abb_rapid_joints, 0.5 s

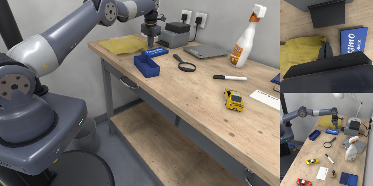R joints -69 74 10 0 86 9, 310 672 921, 5 15 -99, 87 -49 -3, 2. Torso joints 460. Camera 466 -232 1224, -18 79 -59, 97 25 4
MoveAbsJ [-69.4,74.4,10.3,0.3,86.3,9.1], vmax, fine, tool0;
g_MoveTo 2.5;
Set_torso [459.7];

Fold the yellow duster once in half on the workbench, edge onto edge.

MoveAbsJ [-69.6,70.3,13.5,0.2,86.5,9.6], vmax, fine, tool0;
g_MoveTo 30.0;
